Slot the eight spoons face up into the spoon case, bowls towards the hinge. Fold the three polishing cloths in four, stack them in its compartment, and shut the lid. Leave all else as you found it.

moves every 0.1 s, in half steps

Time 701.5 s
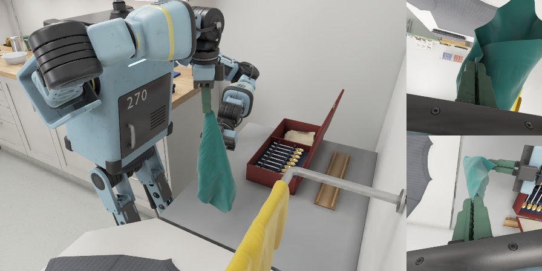C531 R500591431500600500513500599003e441539380 L501640441464539415592500460002e541614561

R496502502501530502500e496488504 L504496513504504498500
R497502499502530499500 L504496513505504497500
R496504500502532499500 L504496513505506497500
R491508500504532500500 L505498515507504496500
R491508500506530499500 L508498516509504496500
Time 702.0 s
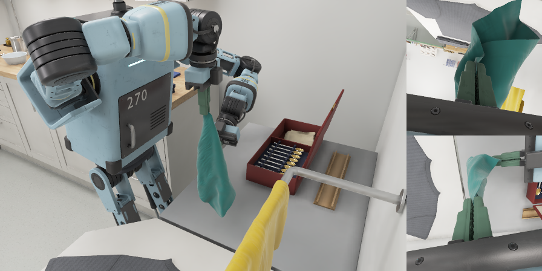C531 R498593431500600503542497591003e439537380 L503640445462544419590500457002e543609563

R491508500506532499500 L507498519509504496500
R491508500507532501500 L508498521511504495500e508474507
R492510502507532501500 L508500521511504495500e508474507
R491510500506530499500 L508498521511504495500
R491510500508530498500 L508498521511504495500
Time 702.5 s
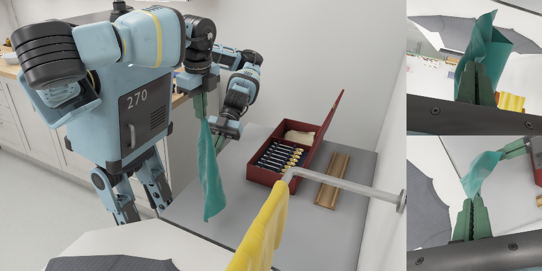C531 R496595431502600508567492574003e435538377 L505639450461554425589500454002e545602565

R491510500508532498500e480498492 L508498521511504495500
R491510500509532500500e481496494 L508500521511504495500
R491508500507530501500 L508500521511504495500
R491510500507530501500 L510498520510504493500
R491510500506532499500 L510496520511504495500
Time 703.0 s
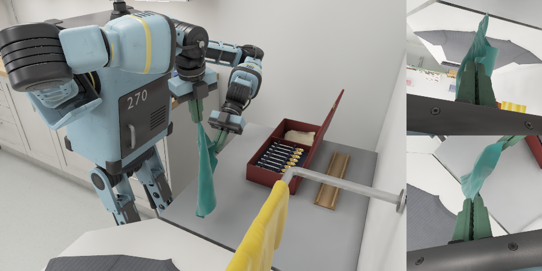C531 R493598431506599514586488550003e430538375 L507639456462563432587500451002e546598567

R491510500508532498500 L508498521511504495500
R491510500509530500500 L508498521511502495500
R491512500509530500500 L506498521513502494500
R490512503510528502500 L506496521513504494500
R490512503511526504500 L504496521513502494500
